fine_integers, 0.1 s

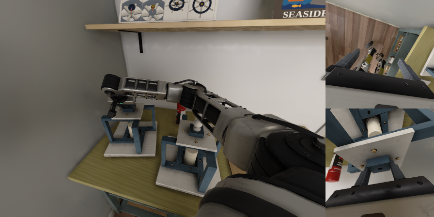R 599 -235 1051, 45 -37 -82, 64 77 0, 53. L 299 239 1077, 0 1 -100, 64 -77 0, 110. Base. Head -40 33. Camera 108 -57 1362, 64 -54 -55, -65 -76 0
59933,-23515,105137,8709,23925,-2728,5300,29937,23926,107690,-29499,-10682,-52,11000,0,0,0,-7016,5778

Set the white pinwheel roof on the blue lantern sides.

59931,-23512,105036,8711,23922,-2727,7199,29941,23924,107681,-29502,-10685,-54,11000,1,-2,-3,-7023,5777
